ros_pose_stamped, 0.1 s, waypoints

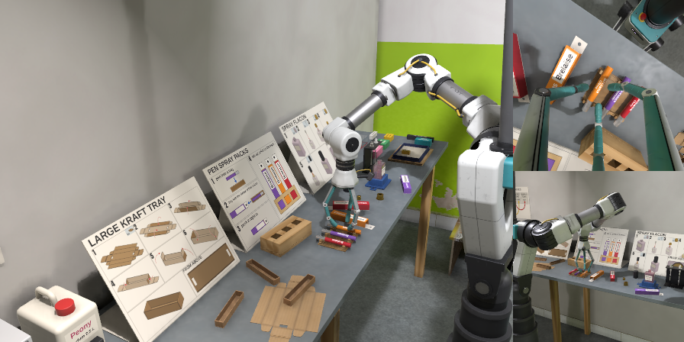R 478 -68 841, 0 0 -100, -16 99 0, 43, tips 0 -29 199, 24 14 200, -24 14 200. Base. Camera -229 1129 1621, 62 -68 -39, -75 -66 -5
pose: {position: {x: 0.4777, y: -0.0675, z: 0.8408}, orientation: {x: 0.078, y: -0.997, z: 0.001, w: 0.000}}
gripper: {position: 0.0433}
thumb: {thumb_x: 0.0000, thumb_y: -0.0286, thumb_z: 0.1991}
index: {index_x: 0.0239, index_y: 0.0138, index_z: 0.1997}
middle: {middle_x: -0.0243, middle_y: 0.0137, middle_z: 0.1997}
base: {forward: 0.0000, left: 0.0000, turn_left: 0.000}

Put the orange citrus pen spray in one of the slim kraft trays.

pose: {position: {x: 0.4797, y: -0.0678, z: 0.8234}, orientation: {x: 0.081, y: -0.997, z: -0.003, w: 0.002}}
gripper: {position: 0.0202}
thumb: {thumb_x: 0.0000, thumb_y: -0.0164, thumb_z: 0.1997}
index: {index_x: 0.0145, index_y: 0.0084, index_z: 0.1997}
middle: {middle_x: -0.0129, middle_y: 0.0073, middle_z: 0.1997}
